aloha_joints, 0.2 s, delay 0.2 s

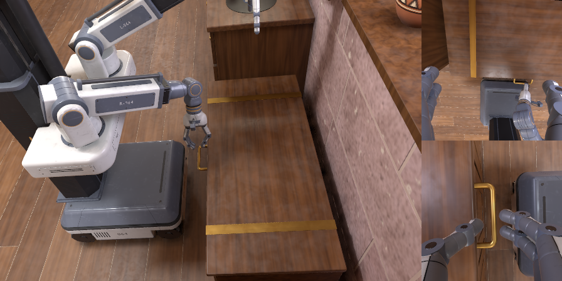R joints -28 71 10 -17 -82 -149, 404 -62 511, -2 -34 -94, -100 -1 2, 20, tips 0 -20 145, 12 18 146, -12 18 146. L joints -1 115 245 0 -115 91, 653 155 918, 0 0 -100, 0 -100 0, 126, tips 0 75 145, 12 -74 147, -12 -74 147. Torso joints 373. Camera 561 -920 1528, -8 65 -76, 99 0 -10
[-0.025, 2.007, 0.245, 0.001, -2.008, 1.596, 1.00, 0.000, 0.075, 0.145, 0.012, -0.074, 0.147, -0.012, -0.074, 0.147, -0.488, 1.237, 0.010, -0.294, -1.426, -2.598, 0.16, 0.000, -0.020, 0.145, 0.012, 0.018, 0.146, -0.012, 0.018, 0.146, 0.373]

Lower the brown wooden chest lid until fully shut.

[-0.025, 2.007, 0.245, 0.001, -2.008, 1.596, 1.00, 0.000, 0.075, 0.145, 0.012, -0.074, 0.147, -0.012, -0.074, 0.147, -0.459, 1.348, 0.020, -0.265, -1.579, -2.671, 0.16, 0.000, -0.019, 0.146, 0.012, 0.017, 0.147, -0.012, 0.018, 0.147, 0.373]
